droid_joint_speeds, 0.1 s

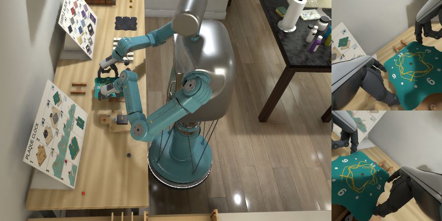R joints 33 29 -38 119 20 -86 44, 480 -138 64, -1 10 -100, 100 9 0, 50, tips 13 -1 124, 14 94 125, 6 34 76. L joints 53 19 -69 112 15 -95 80, 464 21 63, 1 -12 -99, -100 -9 0, 50, tips 13 1 124, 14 -94 125, 6 -34 76. Torso joints 308. Base. Camera 313 1066 1333, -9 -60 -79, -100 4 8

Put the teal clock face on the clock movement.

[-0.13, -0.29, -0.32, 0.35, -0.50, -0.39, 0.35, 0.48, 0.000, 0.000, 0.000, 0.000, 0.000, 0.000, 0.000, 0.000, 0.000, -0.17, 0.55, -0.02, 0.72, 0.00, -0.07, 0.11, 0.48, 0.000, 0.000, 0.000, 0.000, 0.000, 0.000, 0.000, 0.000, 0.000, -0.001, 0.000, 0.000, 0.00]
